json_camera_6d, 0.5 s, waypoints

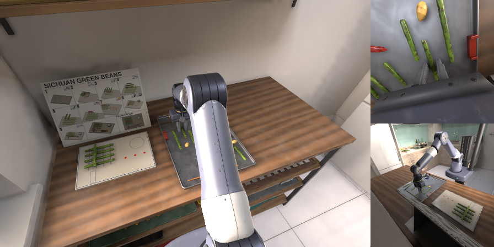R -16 24 914, 1 72 69, -94 24 -24, 23. Base. Camera 674, 0 -72 -70
{"arm": {"position": [-0.016, 0.024, 0.914], "rotation": [0.343, 0.648, -0.679, -0.939, 0.242, -0.244], "gripper": 0.023}, "base": [0.000, 0.000, 0.000]}

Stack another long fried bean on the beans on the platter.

{"arm": {"position": [-0.016, 0.024, 0.914], "rotation": [0.352, 0.648, -0.675, -0.936, 0.247, -0.250], "gripper": 0.013}, "base": [0.000, 0.000, 0.000]}
